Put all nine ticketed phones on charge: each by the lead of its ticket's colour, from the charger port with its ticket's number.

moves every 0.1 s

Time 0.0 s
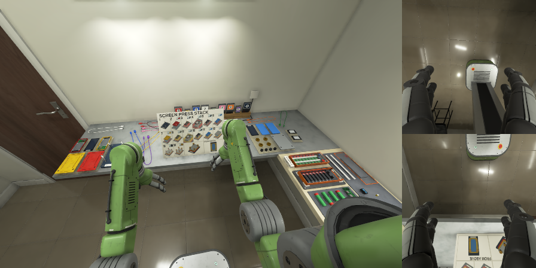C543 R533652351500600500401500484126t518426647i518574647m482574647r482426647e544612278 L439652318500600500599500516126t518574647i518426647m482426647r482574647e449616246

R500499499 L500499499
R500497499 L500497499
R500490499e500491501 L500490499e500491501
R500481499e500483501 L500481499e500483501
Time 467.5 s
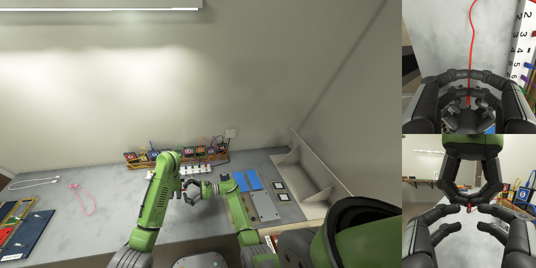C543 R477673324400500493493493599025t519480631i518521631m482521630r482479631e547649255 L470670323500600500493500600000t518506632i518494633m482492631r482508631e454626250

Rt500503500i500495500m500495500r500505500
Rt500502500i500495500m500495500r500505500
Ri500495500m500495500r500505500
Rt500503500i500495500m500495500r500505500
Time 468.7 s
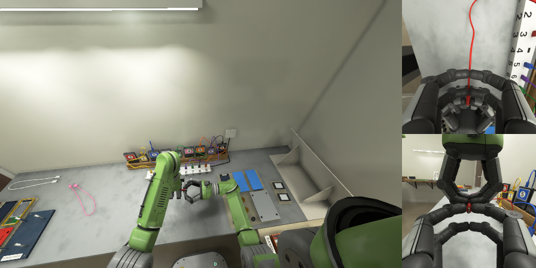C543 R477673324400500493493493599005t519490631i518510631m482507630r482493631e547649255 L470670323500600500493500600000t518506632i518494633m482492631r482507631e454626250

Rt500523481i500466467m500469469r500532468
Ri500467468m500470471r500531470 Lm500535464
Ri500466468m500469471r500531470
Ri500465467
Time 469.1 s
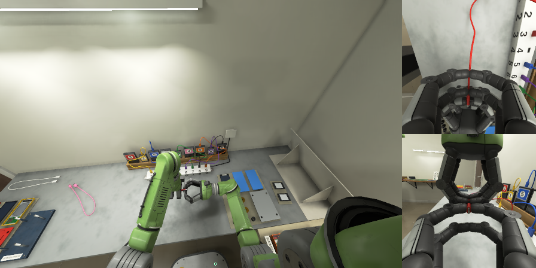C543 R477673324400500493493493599002t519491630i518509630m482505628r482495629e547649255 L470670323500600500493500600000t518506632i518494633m482492631r482507631e454626250

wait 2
Lt500477478i500534465m500533469r500468469
Lt500489488i500520482m500519484r500482484
Lt500505496i500498495m500499496r500502496
Lt500511498i500489498m500491499r500510499
Lt500511500i500486499m500489500r500512500
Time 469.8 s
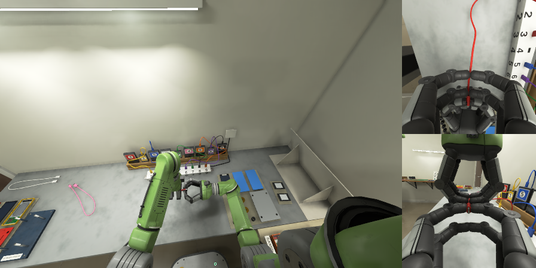C543 R477673324400500493493493599002t520491630i518509631m482505629r482495629e547649255 L470670323500600500493500600002t518511629i518493629m482490629r482509629e454626250

Li500489502r500509502
Lt500502501i500496501m500497501r500503501
hold
R500500500504500501500 Lt500499500
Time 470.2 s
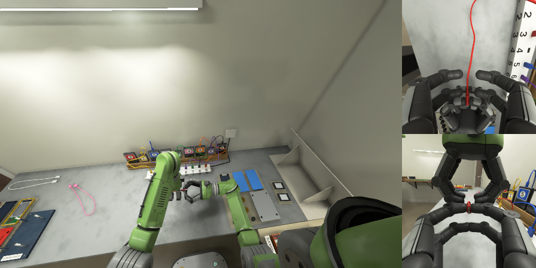C543 R477673324400500493493493599002t520491630i518509631m482505629r482495629e547649255 L470670323500600500493500600020t518518631i518482631m482482631r482517630e454626250

R500500501511499502500
R500499502517499502500
R500498502519499502500
R500499502519499502500
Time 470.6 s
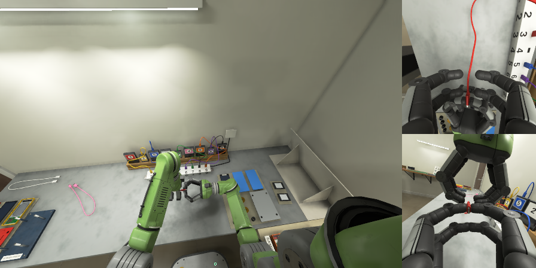C543 R477673325400499492492476597002t520491630i518509631m482505629r482495629e547649257 L470670323500600500493500600019t518517631i518482631m482483631r482517631e454626250

R499499502519499502500i500466465m500469470
R499499502519500502500
R500498501519500502500
R500498501519499502500
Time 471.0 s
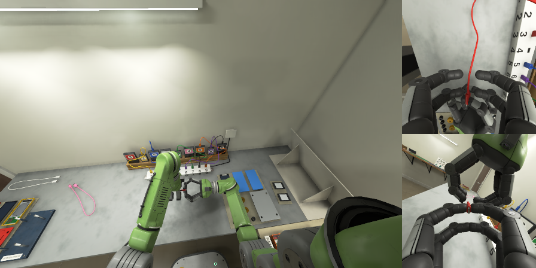C543 R477673326400498491493451587002t520491630i518509631m482505629r482495629e547649259 L470670323500600500493500600019t518517631i518482631m482483631r482517631e454626250

R500497501519499502500
R499497501519499502500
R500498502519499501500
R500498502519499501500
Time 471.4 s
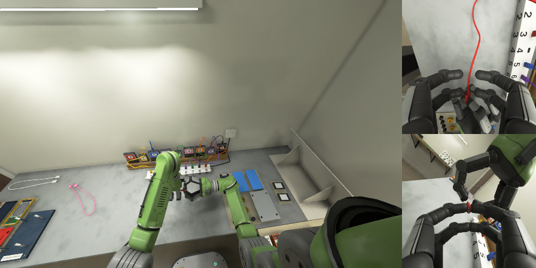C543 R477672327401498489494427568002t520491630i518509631m482505629r482495629e547649261 L470670323500600500493500600019t518517631i518482631m482483631r482517631e454626250

R500498501519499502500
R499497500519499502500
R499497500518499502500
R500496500518499502500
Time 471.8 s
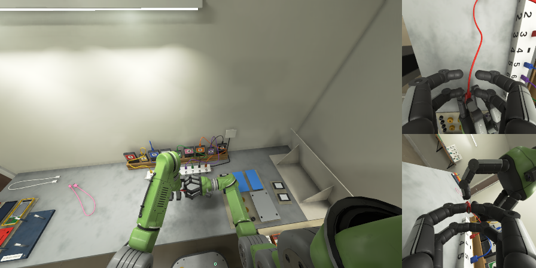C543 R477671327401499487495413548002t520491630i518509631m482505629r482495629e547649262 L470670323500600500493500600019t518517631i518482631m482483631r482517631e454626250

R500496500519499502500
R500497501519499502500
R500497500519499502500
R500497500519499502500
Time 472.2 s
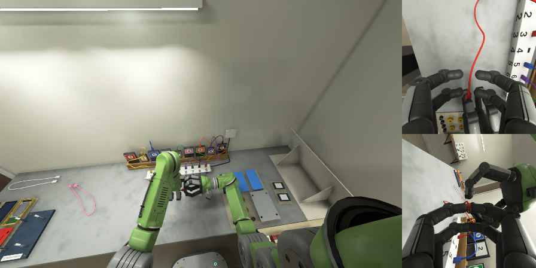C543 R477670328401499485498402520002t520491630i518509631m482505629r482495629e547649263 L470670323500600500493500600019t518517631i518482631m482483631r482517631e454626250

R500496499519500502500i501466464
R500497499515500502500
hold
hold
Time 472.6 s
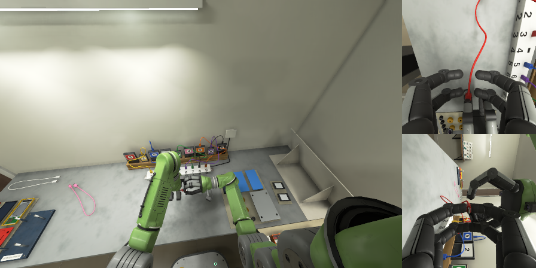C543 R477669328401500485500400500002t520491630i518509631m482505629r482495629e547649263 L470670323500600500493500600019t518517631i518482631m482483631r482517631e454626250

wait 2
Ri501466464
Ri501466464 L501499499
Ri501466464
Rt498522482i501466464
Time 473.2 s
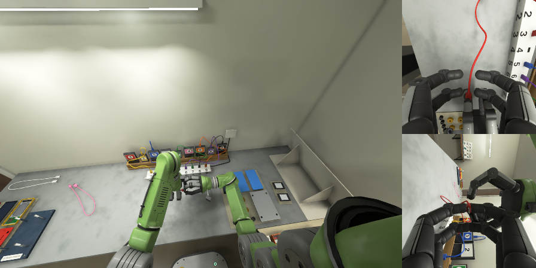C543 R477669328401500485500400500002t520491630i518509631m482505629r482495629e547649263 L470670323500600500493500600019t518517631i518482631m482483631r482517631e454626250

Ri501466464 L500500499
Ri501466464
Rt502523481i501466464
Ri501466464
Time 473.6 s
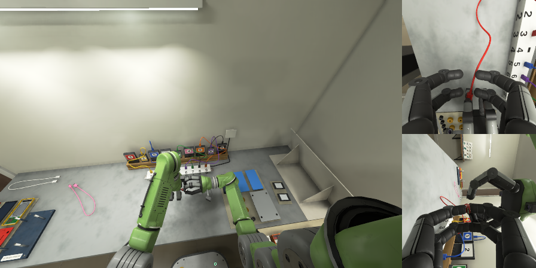C543 R477669328401500485500400500002t518490631i518508631m482505629r482495629e547649263 L470670323500600500493500600019t518517631i518482631m482483631r482517631e454626250

Ri501466464
Rt499524481i501467465
Ri501467464
Ri501467464
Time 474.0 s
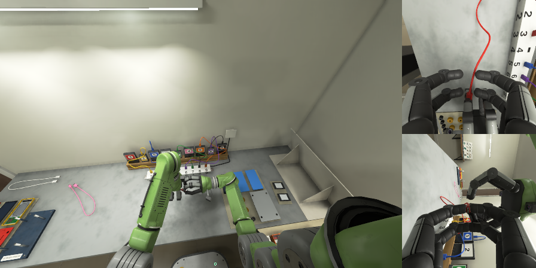C543 R477669328401500485500400500002t518490631i518508631m482505629r482495629e547649263 L470670323500600500493500600019t518517631i518482631m482483631r482517631e454626250

Ri501467464
Rt501523480i501466464
R499499499500499500500
R499499499499496499500
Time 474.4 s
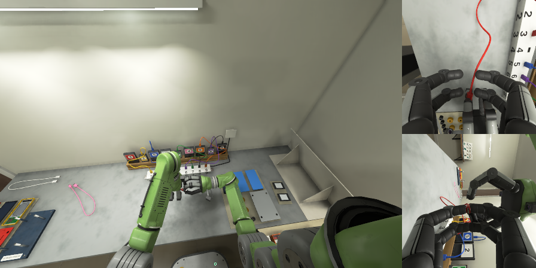C543 R477669328401500484500400501002t517490631i518508631m482505629r482495629e546649264 L470670323500600500493500600019t518517631i518482631m482483631r482517631e454626250

R500499499497492499500
R500500499495489499500
R500500498495489499500
R499500498497492499500
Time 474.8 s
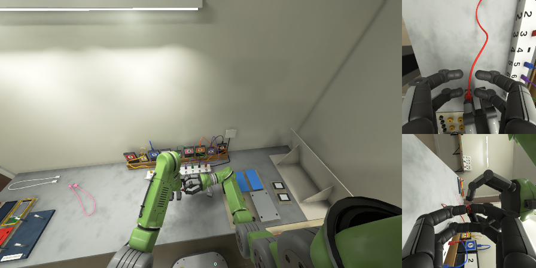C543 R477669327404500470498400507002t517490631i518508631m482505629r482495629e545647271 L470670323500600500493500600019t518517631i518482631m482483631r482517631e454626250

hold
R500499498
hold
Lt500495500i500505500m500505500r500495500
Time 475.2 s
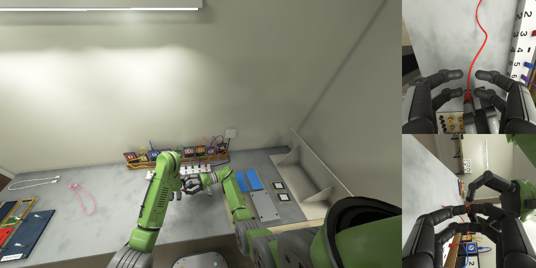C543 R477669327405500469498400507002t517490631i518508631m482505629r482495629e545647273 L470670323500600500493500600019t518517631i518482631m482483631r482517631e454626250

hold
Li500505500m500505500r500495500
Lt500497500i500505500m500505500r500495500
Lt500497500i500505500m500505500r500495500
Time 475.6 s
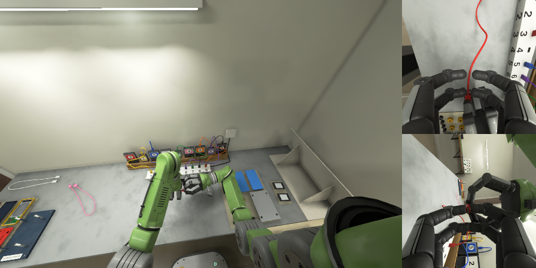C543 R477669327405500469498400507002t517490631i518508631m482505629r482495629e545647273 L470670323500600500493500600007t518512631i518489631m482489631r482511631e454626250

Lt500497500i500505500m500505500r500495500
Lt500496500i500505500m500505500r500495500
Lt500496500i500505500m500500499r500495500
Lt500496500i500505500r500500499
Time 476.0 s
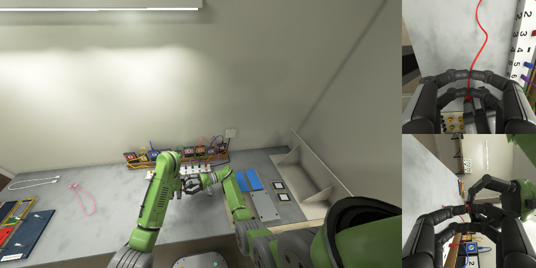C543 R477669327405500469498400507002t517490631i518508631m482505629r482495629e545647273 L470670323500600500493500600000t518508631i518494631m482491632r482507631e454626250

Lt500496500i500506499m500500499r500500499
Lt500495500i500506499
Lt500494499
Lt500494498
Rt502523480i499466464 Lt500495495i500510493m500506497r500494497
Ri499466464 Lt500495495i500510493
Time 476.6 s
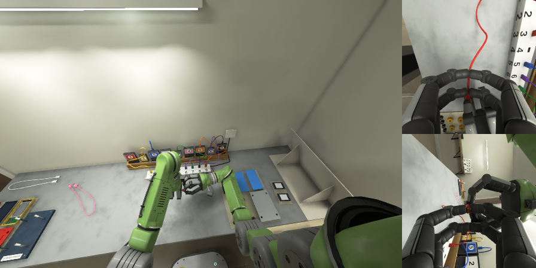C543 R477669327405500469498400507002t517490631i518508631m482505629r482495629e545647273 L470670323500600500493500600000t518505633i518494634m482491630r482507630e454626250

Rt501515489i499476481m500478484r500522483 Lm500507497r500493497
Rt498503498i500495498m500495498r500505498 Lt500494496i500511493r500493496
Rt498499500i500500501m500500501r500500501 Lt500493496i500512493m500508496r500492496
Rt499498500i500501500m500501500r500499500 Li500512492m500509495r500491495
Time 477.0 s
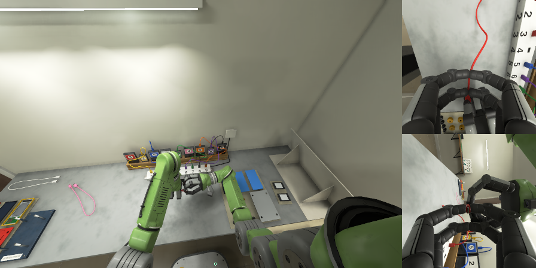C543 R477669327405500469498400507003t517490631i518508631m482506630r482494630e545647273 L470670323500600500493500600000t518506632i518495633m482492631r482506631e454626250

Rt499498500i500502500m500501499r500499499 Lt500492495i500513492m500510495
Rt499497500i500502499m500502499r500498499 Li500514491m500510494r500490494
Rt500491502i500510499m500509500r500491500 Lt500491494i500515490m500511493r500489493
Rt501493500m500510501r500490500 Lm500512493r500488493
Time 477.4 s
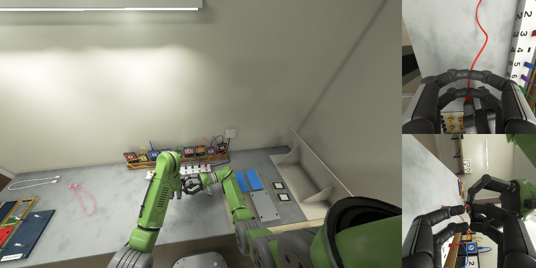C543 R477669327405500469498400507011t517485631i518512631m482509629r482490630e545647273 L470670323500600500493500600000t518505631i518495632m482492631r482506631e454626250

Rt501497500i500506500 Lt501490493i500516489m500512492r500488491
Rt501501499m500505501 Li500517488m500513491r500487491
Lt500489493i500518488m500514491r500486491
Rr500499501 Lt500489492i500518487r500485490
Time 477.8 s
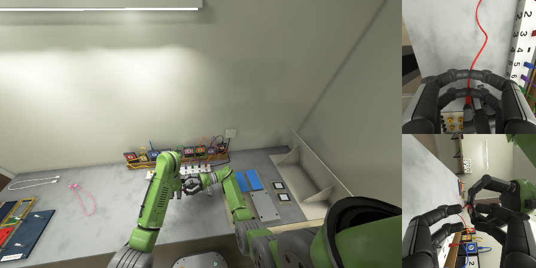C543 R477669327405500469498400507020t518482631i518518631m482517631r482483630e545647273 L470670323500600500493500600000t519505631i518495632m482492631r482506631e454626250

R504499500 Lt500488492i500519487m500515490
R513500503 Li500520486m500516489r500484489
R525499507501501500500 Lt500488491i500520485m500517488r500483488
R536498510503503502500 Lt500487491i500521485
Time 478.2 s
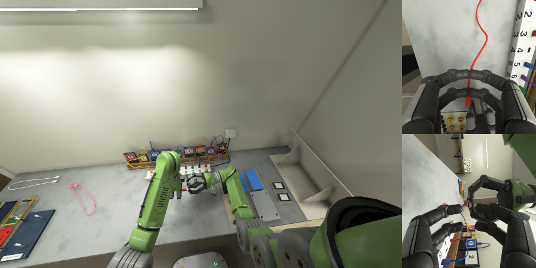C543 R484669329405500470498400506020t518482631i518518631m482518631r482482631e547646274 L470670323500600500493500600000t519505631i518495632m482492631r482506631e454626250

R540494511507506506500 Lt500487490i500522484m500518487r500482487
R538486510513510512500 Lt500486490i500522483m500519487r500481486
R532477508518514517500 Li500523482m500520486
R527469507520515519500 Lt500485489m500520485r500480485
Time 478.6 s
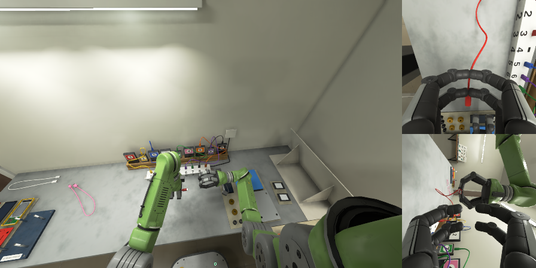C543 R498662334402487484516402486020t518482631i518518631m482518631r482482631e550647272 L470670323500600500493500600000t519505631i518495632m482492631r482506631e454626250

R525463506519515521500 Li500524481m500521485r500479484
R523458506518514522500 Lt500484488i500525480m500521484
R522456506517514524500 Lm500522484r500478483
R522455505516513525500 Lt499484487i500526479m500523483r500477482
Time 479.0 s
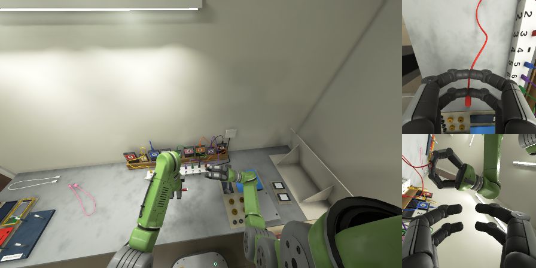C543 R508644338409459497538418457020t518482631i518518631m482518631r482482631e551648267 L470670323500600500493500600000t519505631i518495632m482492631r482506631e454626250

R522456503515513525500 L498498500501501501500t499483487i500526478m500523482
R522457501514513526500 L494494502504502504500t500483486i500527477m500524481r500476480
R522459500513512527500 L489489505509503507500t501482486
R523462499512512528500 L483484508513505512500t500482485i500528476m500525480r500475479
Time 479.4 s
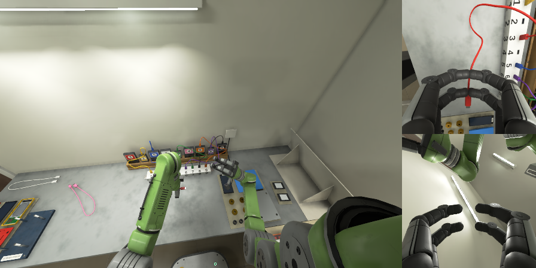C543 R518626339429430500554446435020t518482631i518518631m482518631r482482631e551648265 L466667325493599508496491600000t519505631i518495632m482492630r482506631e454626248

R523466498511512529500 L477480510516507515500i500528475m500526479
R524470497509512529500 L473476513519508518500t500481485i500529475r500474478
R524473496507512529500 L471475515520508519500t500481484i500529474m500527478r500473477
R523478496506512529500 L470474515520508521500i500530473m500527477r500473476
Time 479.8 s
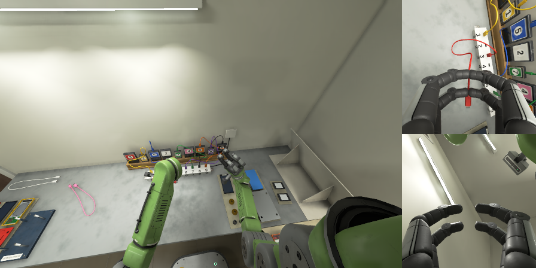C543 R528615338457410500557473422020t518482631i518518631m482518631r482482631e549648265 L456659331474591532510470595000t518505631i518496632m482492630r482506631e452628242

R523483496504511530500 L469474516519508522500t500480483i500530472m500528476
R523488496502511530500 L469475517518508522500i500531472r500472475
R524493495501511530500 L468476517518508522500t501479482i500531471m500529475r500471474
R524498494499510531500 L466478518518508523500i500532470m500529474r500471473
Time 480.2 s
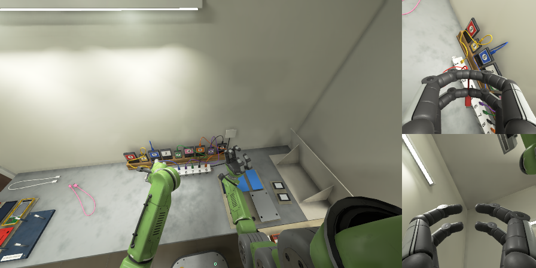C543 R541609337503400500547502412020t518482631i518518631m482518631r482482631e547648264 L441647340453565560536452580000t519505631i518496632m482492630r482506631e450632234

R521501494498508526500 L471483515515506520500t500478481i500532469m500530473
R511501496498505515500 L483491508509503512500r500470472
R504500498 L495497502503501504500t500478480i500533467m500531472r500469471
Lt500477480m500531471r500469470
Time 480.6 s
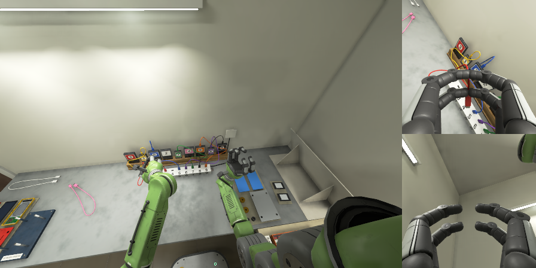C543 R546610336522402501541508409020t518482631i518518631m482518631r482482631e546649263 L435643344447551568546450574000t519504631i518496632m482492630r482506631e450634230

Lt500477479i500534466
Li500534465m500532470r500468469
Lt500476478i500535464m500532469r500468468
R499498498501500500500 Lm500533468r500467467
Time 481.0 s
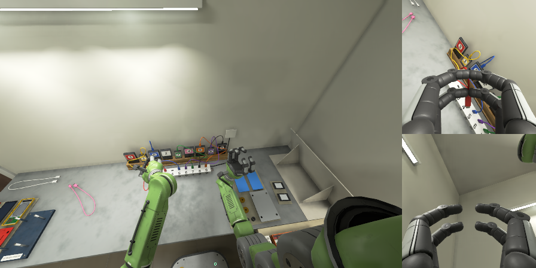C543 R546610336522402501541508409020t518482631i518518631m482518631r482482631e546649262 L435643344447551568546450574000t518504631i518496632m482492630r482506631e449634230

Lt500476477i500535462
Li500536462m500533467r500467466
hold
hold
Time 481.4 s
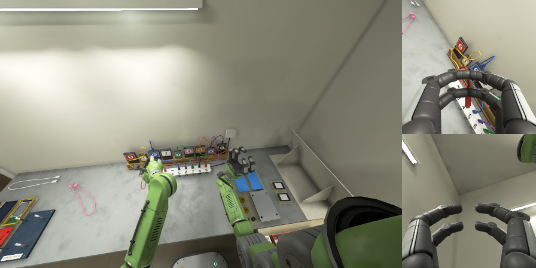C543 R546609336522402501541509409020t518482631i518518631m482518631r482482631e546648263 L435643344447551568546450574000t518504631i518496631m482492630r482506630e449634230

R511502497498504512500 L484495508506503510500
R521504495496507524500 L467492518512506519500
R525505495495509530500 L458493523515508524500
R526505495495509530500 L456496524514509525500
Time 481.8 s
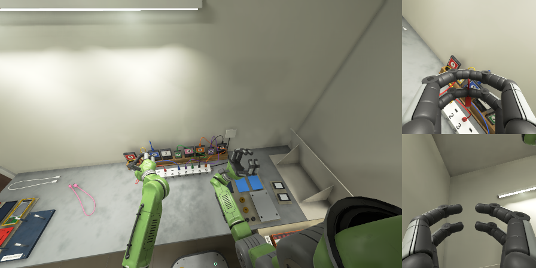C543 R555612335551414502528514405020t518482631i518518631m482518631r482482631e545648261 L422640352443526578564454562000t518504631i518496631m482492630r482506630e450637228

R527505496494509530500 L453500525512511526500
R528505497493508530500 L451503526510513525500
R528504498493507531500 L450504527508515525500
R529502498493506531500 L451504527506517523500
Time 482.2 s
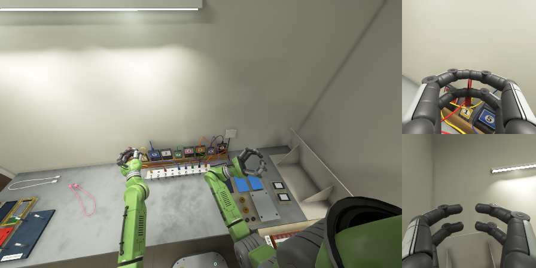C543 R567614334583444502511513401020t518482631i518518631m482518631r482482631e544648261 L402640363455497589586474543000t518504631i518496631m482492630r482506630e451642232

R530500498493505530500 L455506528503519521500
R532500499492505530500 L462508530500520519500
R533499499492504531500 L475510528497519515500
R536499499492502531500 L487512525496515511500
